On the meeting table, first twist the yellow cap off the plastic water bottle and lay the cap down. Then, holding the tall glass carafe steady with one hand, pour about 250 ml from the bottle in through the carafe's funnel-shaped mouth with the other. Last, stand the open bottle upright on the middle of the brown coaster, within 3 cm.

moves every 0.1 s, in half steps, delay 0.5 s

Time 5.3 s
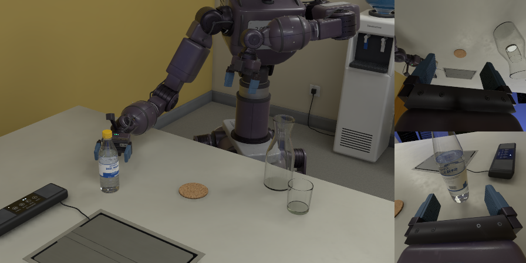C524 R433709653492518402400500508094e471700778 L541658693482596479575499434094e635605725

R502502499
R506504491
R510508479
R509512460
R503514444
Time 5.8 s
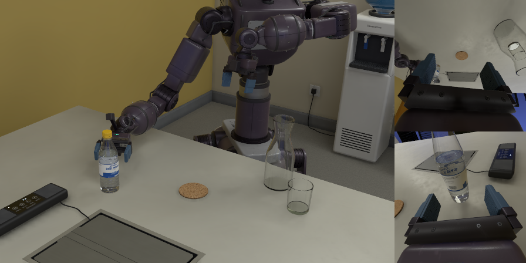C524 R433709653492518402400500508094e471700778 L539658693486597481572497431094e629605725

R499514438
R496512442
R496506452
R497502461
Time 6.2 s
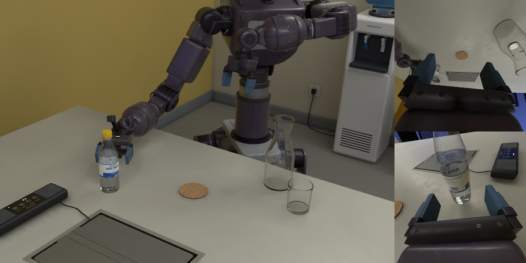C524 R434710649492518402400500508094e471699776 L539658693486597481572497431094e629605725

R496502473
R497500485
R498500494
hold
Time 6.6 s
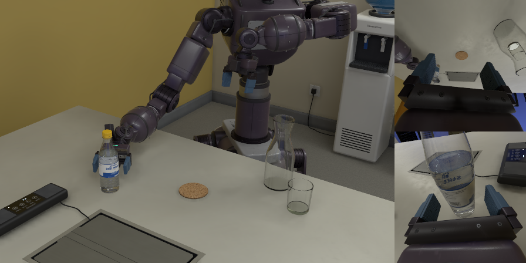C524 R434712636492517402400500508094e472694762 L539658693486597481572497431094e629605725

hold
R500500500500500500461
hold
hold
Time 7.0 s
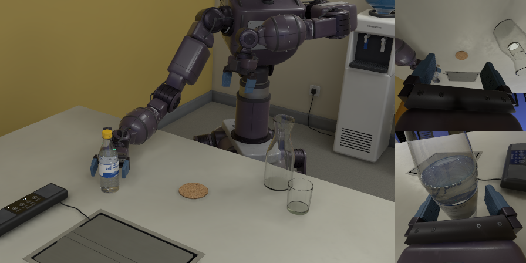C524 R433713631492517402400500508094e474691755 L539658693486597481572497431094e629605725

hold
hold
hold
R500498500
R503486501
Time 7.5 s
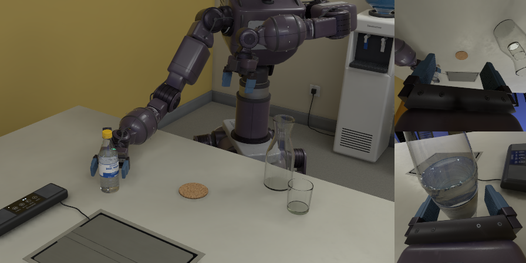C524 R433712631492517402400500508087e474691754 L539658693486597481572497431094e629605725

R507470503e493504515
R532458515497496502496e493516536
R565460531495492503500e502530557
R588476544495488503500e519544567
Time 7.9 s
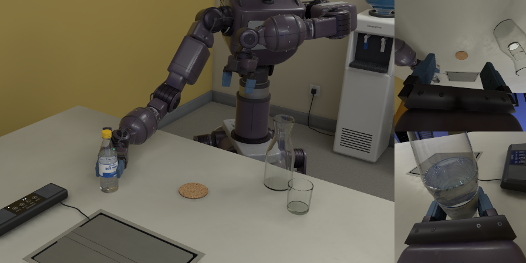C524 R433712631492517402400500508059e474691754 L539658693486597481572497431094e629605725

R601486547493488505500
R604498550493488505500
R604498550493486505500
R604498550495486506500
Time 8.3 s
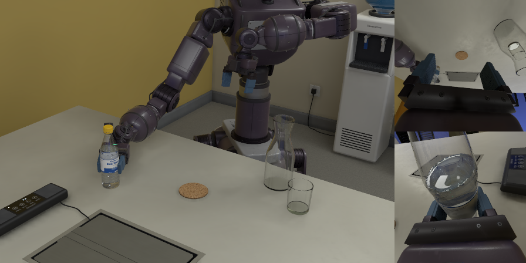C524 R435708632492517402400500508058e472692758 L539658693486597481572497431094e629605725

R604498550495486506500
R606500548495486506500
R603500551495488506500
R604500550495488503500
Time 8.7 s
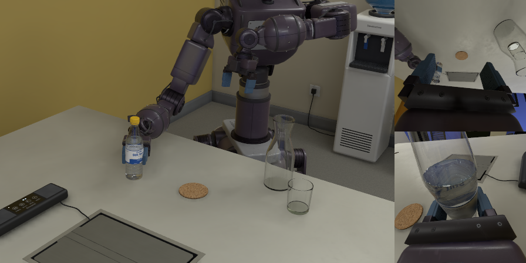C524 R457705642500514401400496499057e479702772 L539658693486597481572497431094e629605725

R604500550495486503500
R604500550495486506500
R604500550495486506500
R604500550495486506500
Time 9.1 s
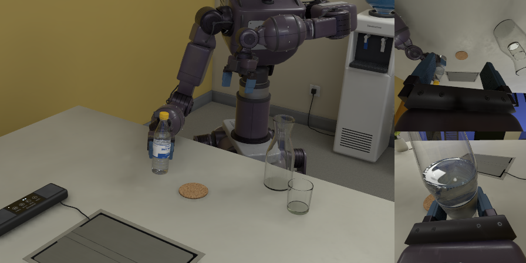C524 R476704652508511401401492491057e489709784 L539658693486597481572497431094e629605725

R603500551496488505500
R599500548495488503500
R591500544495488503500
R566500532497492502500
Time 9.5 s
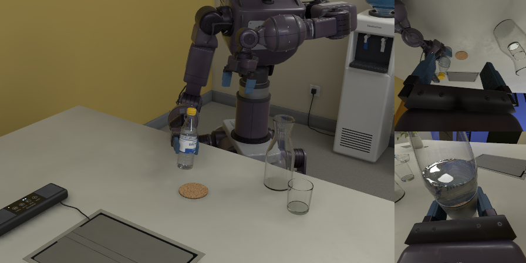C524 R498705663517508402402488482057e499713796 L539658693486597481572497431094e629605725

R542500519498494504500
R520498508
hold
R500500500
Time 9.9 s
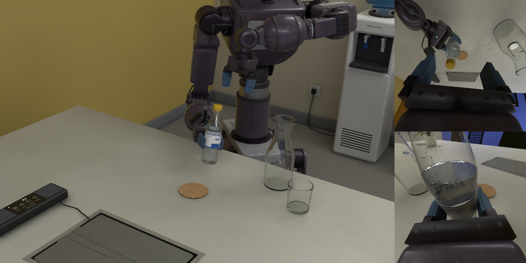C524 R524704675527505404405483473057e508714806 L539658693486597481572497431094e629605725

hold
L500502500500500500466
L495512496
L491524494
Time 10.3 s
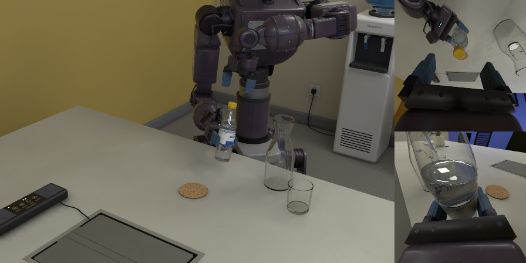C524 R534704680531504405407480469057e512714810 L539658693486597481572497431094e629605725

L488540489
R500498500499500498500 L485550486500500500476
L487548487
L490536492
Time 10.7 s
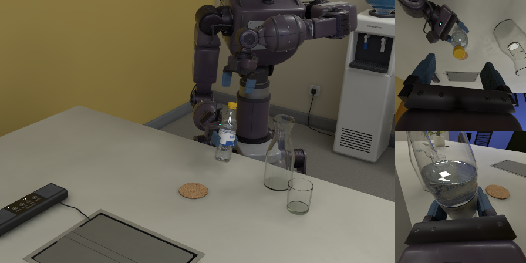C524 R534705680531504405407480469057e512714810 L539658693486597481572497431094e629605725

L495524496
L499514498
L499506498
hold
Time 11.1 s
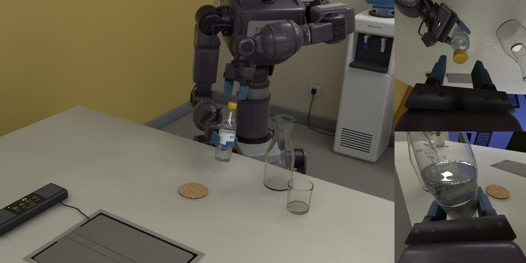C524 R534705680531503405407480469057e512714810 L537666690486597481572497431052e626610725

hold
L503500501500500500460
L502500499500500500460
L500500500500500500460
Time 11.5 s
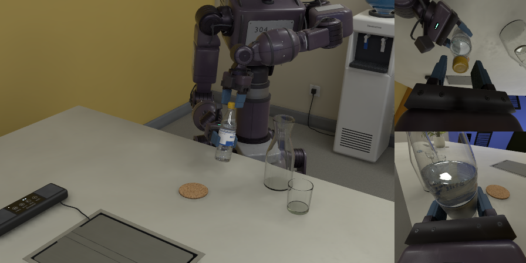C524 R534705680531503405407480469057e511714810 L535672689486597481572497431052e624614725

hold
hold
L500498500498500501464
hold
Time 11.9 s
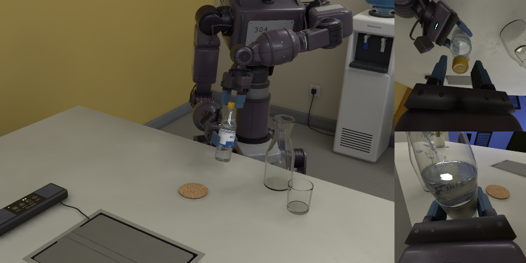C524 R534705680531503405407480469057e511714810 L535672689486597481572497431052e624614725

hold
L500500500500496500500
L500500500502482503500
L500500500506460508500
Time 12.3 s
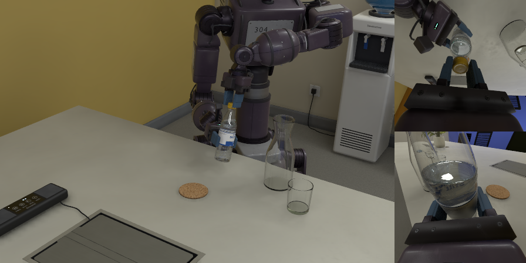C524 R534705680531503405407480469057e511714810 L535672689486597481572497431031e623614725

R498498501500504500500 L500498500509430513500
L500498500514408517500
L500500500515400519500
L500500500515400519500
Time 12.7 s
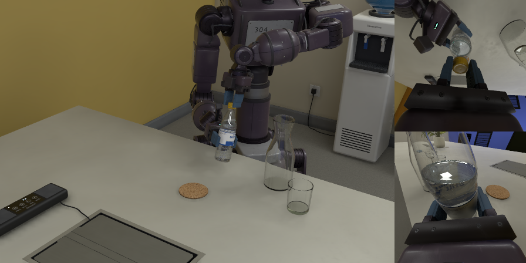C524 R534705680532503405407480468057e511714810 L535672689486597481573497432030e623614725

L501500502514400520500
L501498502514400520500
L500500500515400519500
L500500500516400520500
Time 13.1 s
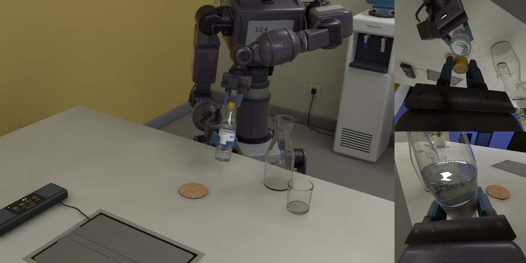C524 R534704680532503405407480468057e511714810 L535672689486597481595508471030e624614725

L500500500516400520500
L500498500515400519500
L498498501515400519500e500516500
L498498501515400521500
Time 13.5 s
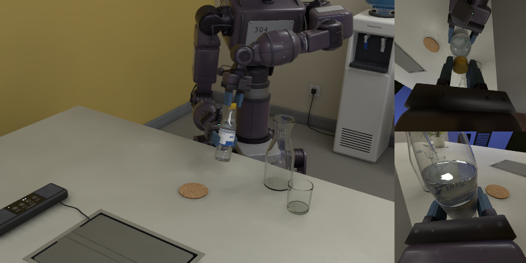C524 R534705680531503405407481469057e512714810 L535672689486597480586522545030e624615725

L500500500515400521500
L500498500516400520500
L498498501515400521500
L498500501515400521500
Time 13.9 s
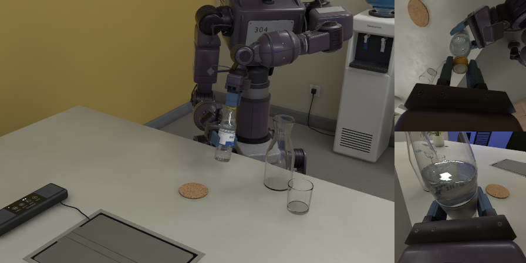C524 R534705680531504405407481469057e513714810 L536672689486597481528523593030e624617725

L498500501515402521500
L497498499515402521500
L497498499515400521500
L499498498514400520500
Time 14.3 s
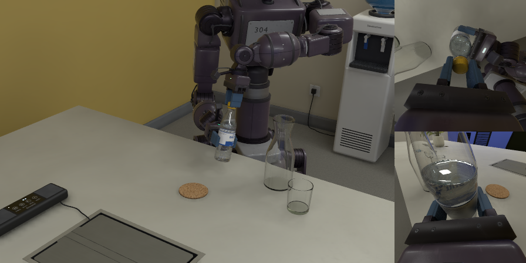C524 R534705680531504405407481469057e513714810 L536672689486597481462513592030e625620725

L500498500514400520500
L500498500512400521500
L500498500512400521500
L499498498512402521500
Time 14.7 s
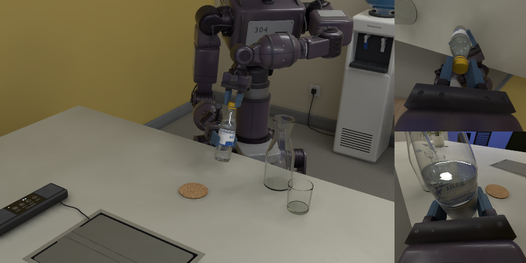C524 R534705680531504405407480469057e513714810 L536672689486597481406493533030e625623725

L499498498511416519500
L500498500507434514500
L503496501505462507500
L501496502
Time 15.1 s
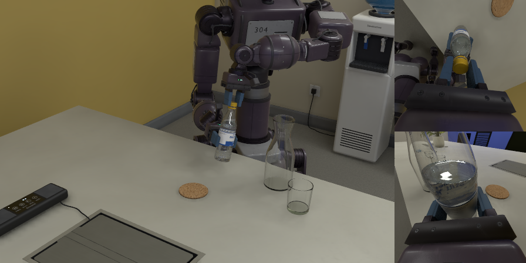C524 R534704680531503405407480469057e512714810 L536671689487597481411480458030e625626725

hold
hold
L501488502
L507476503
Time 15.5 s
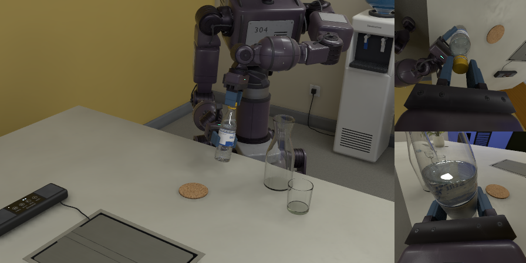C524 R534705680531504405407480469057e513714810 L535671689485597481451476416030e625629726

L527474496503500498500
L549484486507500495500
L564514473508500494500
L571544466510500493500
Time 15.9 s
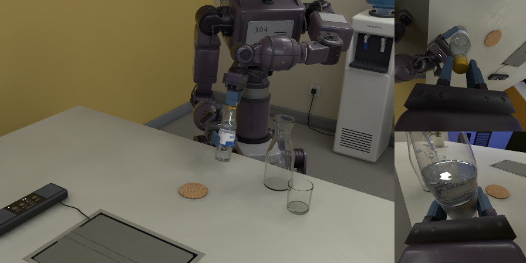C524 R534705680531503405407480469057e512714810 L536671689486597480461476411030e625629726

L567568466510500493500
L556580471510500493500
L544588479510500493500
L533592485508500494500
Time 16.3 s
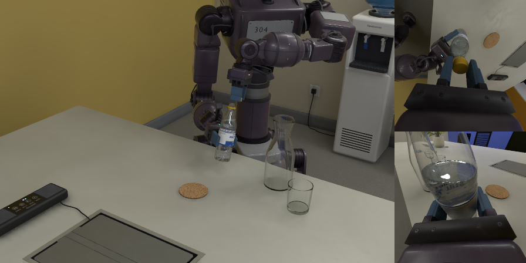C524 R534705680531503405407480469057e512714810 L541666688487598482461479410030e629627725

L522598490507500495500
L515600494505500494500
L509600499505500494500
L506600501507500495500
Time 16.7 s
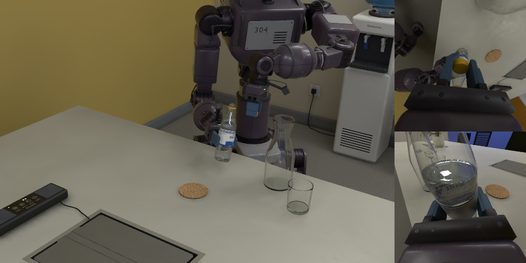C524 R534705680531503405407480469057e512714810 L555679681492599490460488409030e636633726

R500498500500498500500 L501598502505500497500
L499590503503500498500
L498572504
L499554503
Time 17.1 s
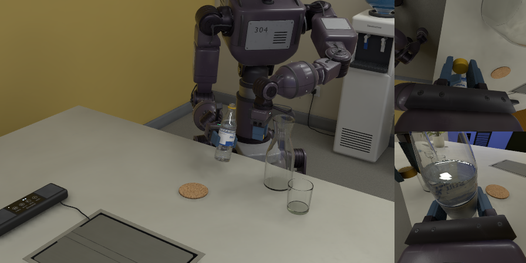C524 R534705680531503405407480469057e512714810 L561700678496600496460495409030e634643728

L500532500499500498500
L500516500
L500512500
hold
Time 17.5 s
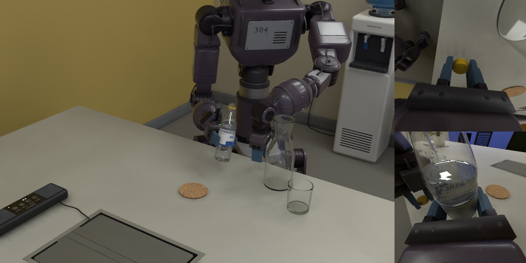C524 R534705680531504405407480468057e512714810 L561722678499600500460500409030e626653732

hold
hold
L499502498500500500500
hold
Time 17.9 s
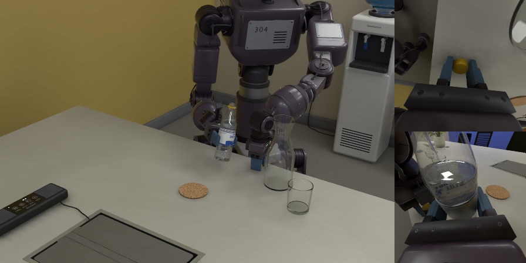C524 R534704680532503405407480468057e511714810 L561728678500600500459500409030e622656734

hold
hold
L500500500
hold
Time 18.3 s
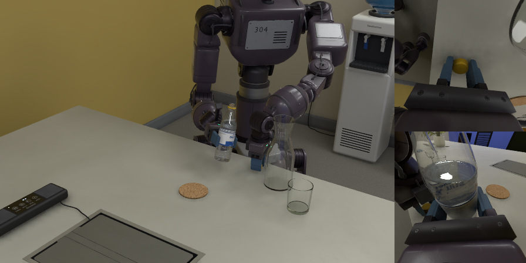C524 R534705680532504405407480468057e511714810 L561728678500600500459500409030e622656734

hold
hold
L500500500500500500517
hold
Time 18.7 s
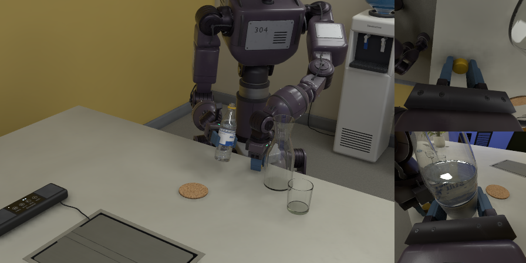C524 R534705680531504405407480468057e511714810 L561728678500600500459500409030e622656734

hold
hold
hold
hold
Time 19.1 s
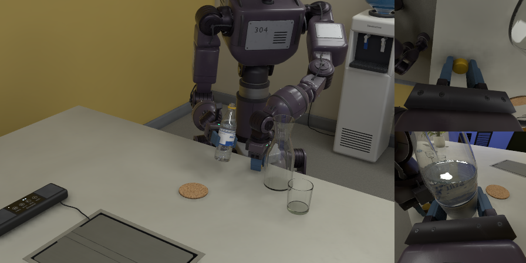C524 R534704680531504405407480468057e511714810 L561728678500600500459500409030e623656734

hold
L500492500
L501480502
L506462501498506501500
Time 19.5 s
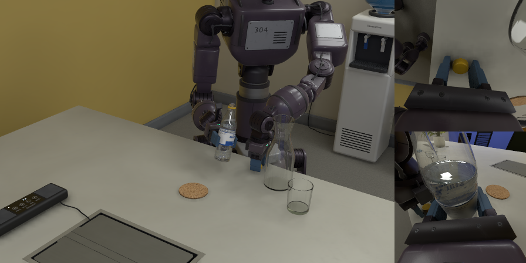C524 R534704680531504405407480468057e511714810 L561728678500600500459500409047e623656734

L512444499493516505540
L514448495490526510540
L517468496488530511540
L517484496488532511537
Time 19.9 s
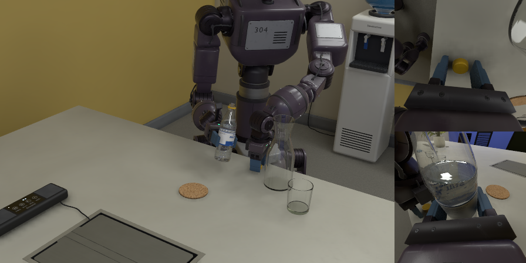C524 R534704680531504405407480468057e511714810 L561728678500600500459500409047e623656734

L518488495486532512500
L518488495485532513500
L518486495484532511500
L518486495485530510500
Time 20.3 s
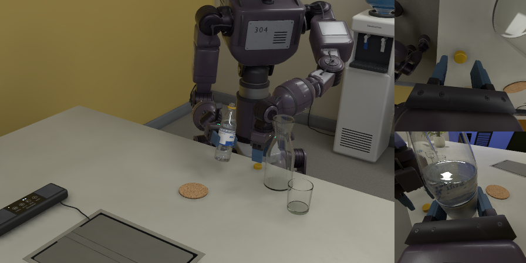C524 R534704680532503405407480468057e511714810 L563719678497600497452496412050e632651731

L517486496485530510500
L517486496482530510500
L515484494481530511500
L515484494481530511500
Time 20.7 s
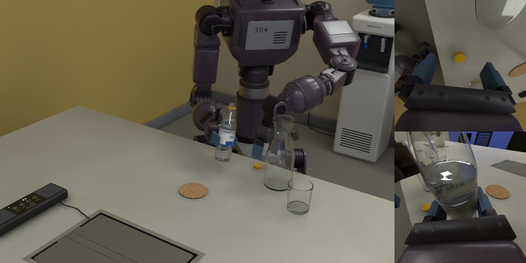C524 R534705680532504405407480468057e511714810 L566715677487599489433483427094e643650731

L517484493480530509500
L517482493480528509500
L515482494478526510500
L515482494478526510500
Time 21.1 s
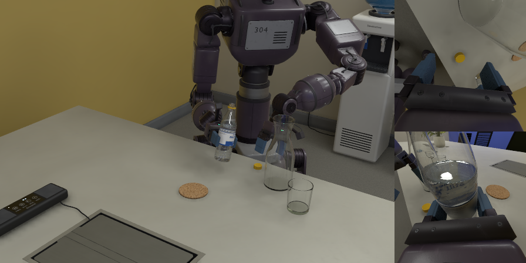C524 R534705680532504405407480468057e511714810 L571711675474595481419468451094e653650732

L515482494477526509500
L514482493474526508500
L514482493474524508500
L513480491473522506500
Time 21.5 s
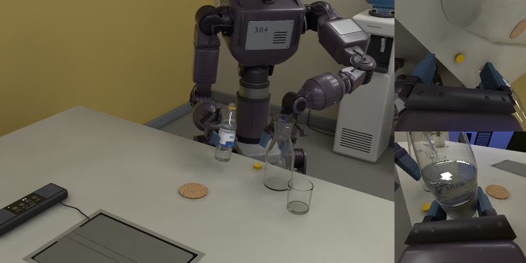C524 R534705680532504405407480468057e511714810 L574708674462589474413456476094e662650734

L512478492471522508500
L513478491471522508500
L513480491470520506500
L513480491467516505500
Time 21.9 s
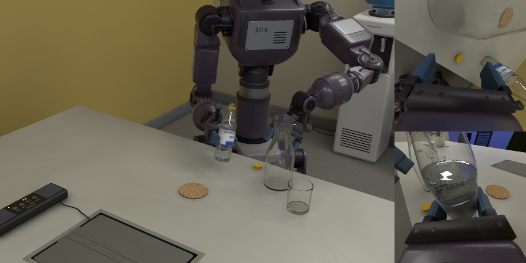C524 R534705680532504405407480468057e511714810 L577704673450581467414448502094e670650737

L512478492467516505500e524496510
L513478491466514504500e521494510
L512476489466512504500
L510478490465510502500
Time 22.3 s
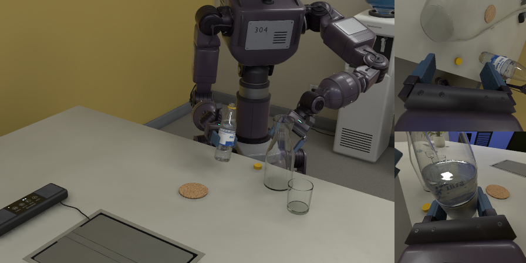C524 R534705680532504405407480468057e511714810 L580699671440570461420447528094e676650740

L511476488464508501500
L509478489464506501500
L509476489464504501500
L509476489464502501500
